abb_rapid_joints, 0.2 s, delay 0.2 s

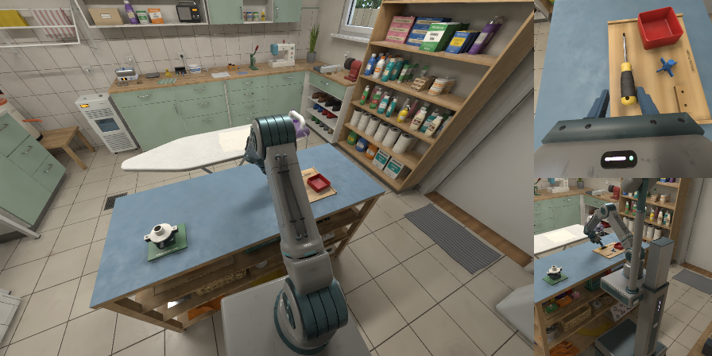R joints 1 46 0 92 -54 51 -58, 636 -151 70, 6 -64 -77, -100 -10 0, 50. Torso joints 553. Base. Head -18 44. Camera 2 125 708, 68 -22 -70, -30 -95 0
MoveAbsJ [0.8,46.2,-0.3,92.1,-54.1,51.3,-57.6], vmax, fine, tool0;
g_MoveTo 50.1;
Set_torso [552.5];
Set_base [0.0,0.0,0.0];
Set_head [-17.6,44.1];

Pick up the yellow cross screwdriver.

MoveAbsJ [0.9,46.4,-0.5,92.4,-54.3,50.8,-57.2], vmax, fine, tool0;
Set_base [0.1,0.0,0.0];
